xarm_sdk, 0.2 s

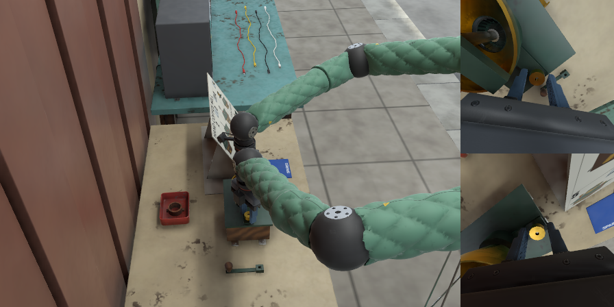R 833 -259 138, 0 0 -100, -22 -98 0, 36. L 811 -83 138, 1 0 -100, -66 75 0, 36. Camera 748 927 1220, 8 -77 -64, -100 -9 -3
right.set_servo_cartesian([833.1, -259.0, 137.8, 179.9, -0.2, -12.7])
right.set_gripper_position(280)
left.set_servo_cartesian([810.9, -83.0, 138.2, -179.8, 0.4, -138.6])
left.set_gripper_position(280)

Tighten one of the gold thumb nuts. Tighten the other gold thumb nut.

right.set_servo_cartesian([833.3, -259.6, 138.0, 180.0, -0.2, 15.3])
left.set_servo_cartesian([810.3, -83.2, 138.5, -179.9, 0.5, -110.6])
